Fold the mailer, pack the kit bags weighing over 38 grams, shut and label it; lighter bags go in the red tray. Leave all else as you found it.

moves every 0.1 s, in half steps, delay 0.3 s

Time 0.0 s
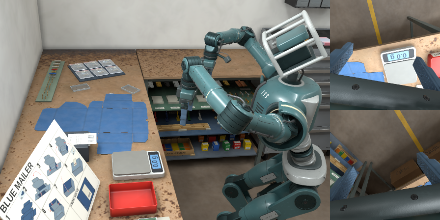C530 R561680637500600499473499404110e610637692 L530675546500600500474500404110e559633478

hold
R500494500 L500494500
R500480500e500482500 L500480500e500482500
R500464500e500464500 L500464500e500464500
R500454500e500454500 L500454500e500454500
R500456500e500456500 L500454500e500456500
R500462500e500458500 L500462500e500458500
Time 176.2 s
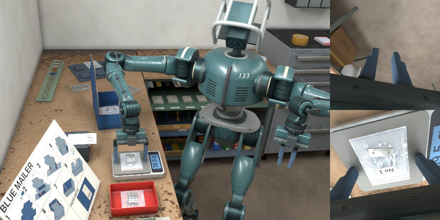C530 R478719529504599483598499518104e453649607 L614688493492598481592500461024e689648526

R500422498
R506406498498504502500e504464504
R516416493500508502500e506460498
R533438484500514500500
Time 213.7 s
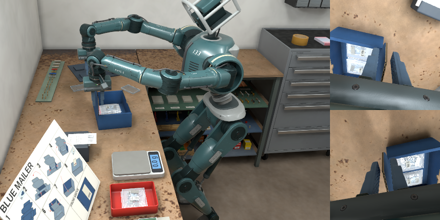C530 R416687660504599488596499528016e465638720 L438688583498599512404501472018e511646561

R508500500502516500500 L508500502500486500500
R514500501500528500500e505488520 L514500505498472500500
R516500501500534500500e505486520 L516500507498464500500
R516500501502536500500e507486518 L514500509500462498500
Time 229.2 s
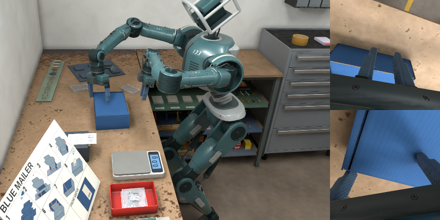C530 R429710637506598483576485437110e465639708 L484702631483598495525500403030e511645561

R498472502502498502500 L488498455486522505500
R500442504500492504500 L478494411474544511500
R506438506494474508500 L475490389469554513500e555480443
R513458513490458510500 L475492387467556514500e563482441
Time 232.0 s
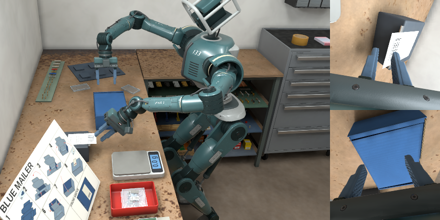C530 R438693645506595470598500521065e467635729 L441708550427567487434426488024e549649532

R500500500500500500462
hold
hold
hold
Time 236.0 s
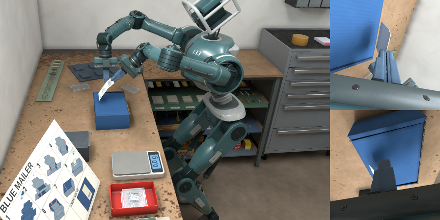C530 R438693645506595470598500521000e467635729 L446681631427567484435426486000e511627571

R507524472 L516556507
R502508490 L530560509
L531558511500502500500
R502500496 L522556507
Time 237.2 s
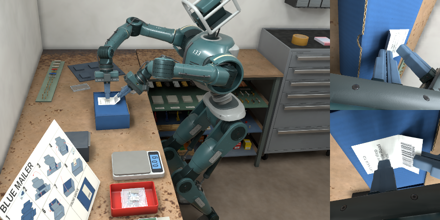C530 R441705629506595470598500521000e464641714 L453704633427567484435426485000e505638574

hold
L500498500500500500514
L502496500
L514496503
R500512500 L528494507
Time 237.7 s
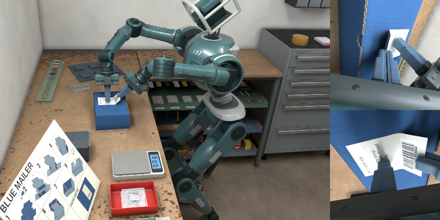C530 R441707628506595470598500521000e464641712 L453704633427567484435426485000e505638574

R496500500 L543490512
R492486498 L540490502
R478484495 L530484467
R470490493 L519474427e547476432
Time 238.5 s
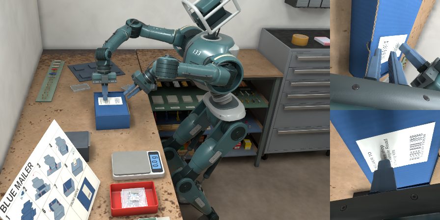C530 R437705627506595470598500521000e464642710 L463699627427567484435425485014e510634566

R504496502 L510474407
R512484503 L510474409
R543482510 L514472409
R569494517e504472536 L514472415e598508455
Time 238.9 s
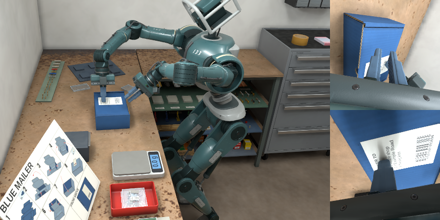C530 R436707626506595470598500521000e464643709 L466693607427567484435425485014e527631548

R551512514 L508484448
R518524505 L501494482
R502520500
R502506500 L498500500
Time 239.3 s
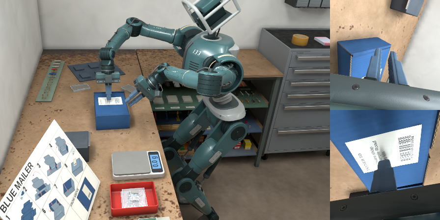C530 R443705628507595470598500521000e465639714 L468688590427567484435426486014e549633535

R506490502
R516474503
R538474508
R559492513e507476522
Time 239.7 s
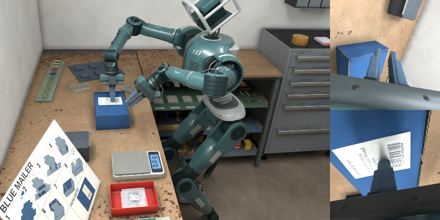C530 R447707629506595470598500521000e465639715 L469687585427567484435426486014e552634535

R543516510e503492512
R516530503e498508500
R502524500e498508498
R500506500
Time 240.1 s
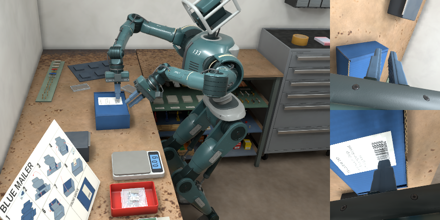C530 R455704630506595470598500521000e466636718 L469687585427567484435426486014e552634535

R500484500
R498466500
R498470500
hold
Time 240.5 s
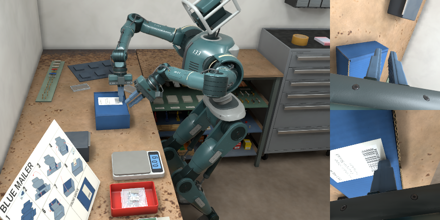C530 R457708631507595470598500521000e466636719 L469687585427567484435426486014e552634535

hold
hold
R499470524500500500540 L500500500500500500540
R500444550500500500540 L500500500500500500540
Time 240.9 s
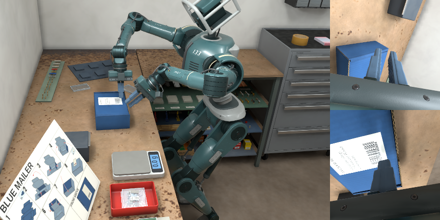C530 R457703631507595470598500521000e466634719 L469687585427567484435426486014e552634535

R499440568500498500540e519472571 L500500502500500500540
R497456576500498500540e521480575 L500500500500500500540
R494466584500500500540e524492581 L500500500500500500540
R492472588500500500540e526500583 L500500500500500500540
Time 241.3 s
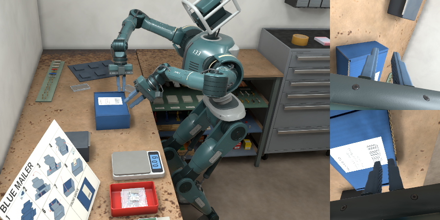C530 R457695638507595470598500521017e467632725 L469687585427567484435426486029e552634535

R490476591500500500540e530506581 L500500500500500500540
R492478588502500500540e534506577 L500500500500500500540
R492476588502500500540e537508572 L500500500500500500540
R492476584502500500540e537510564 L500500500500500500535
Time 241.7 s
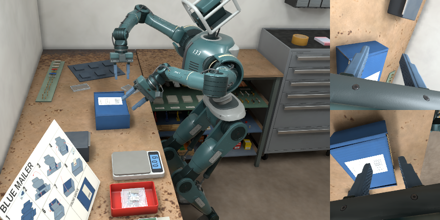C530 R456688656506595469598500522053e473630742 L469687585427567484435426486061e552634535

R496486552500500498535
R499496518
R498500500502500500500
hold
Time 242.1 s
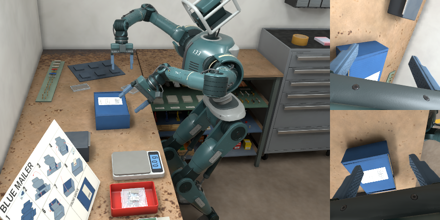C530 R454683674506595470598500522089e480632758 L469687585427567484435426486097e552634535

hold
hold
hold
hold
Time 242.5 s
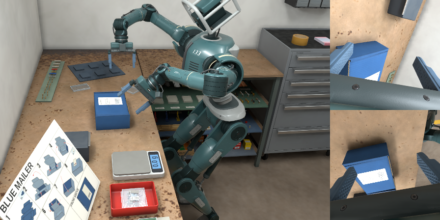C530 R454683675507595470598500522110e481632760 L469687585427567484435426485109e552634535

hold
hold
hold
hold
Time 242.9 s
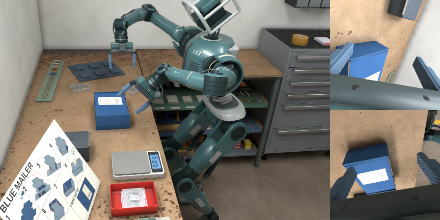C530 R454683675507595470598500522110e481632760 L469687585427567484435426485109e552634535

hold
hold
hold
hold
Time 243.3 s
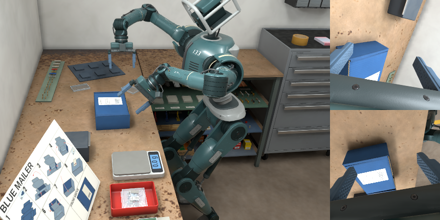C530 R454683675507595470598500522110e481632760 L469687585427567484435426485109e552634535

done
